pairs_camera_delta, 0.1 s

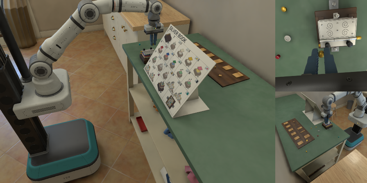R 100 -311 1238, 1 77 64, -95 20 -22, 11. Base. Camera 1506, -1 -77 -64

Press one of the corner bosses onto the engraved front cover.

position x=+3 y=+19 z=-17 rotation rx=-0.1 ry=+0.0 rz=+0.0 grip=-11 | base forward=+0 left=+0 turn_left=+0.0
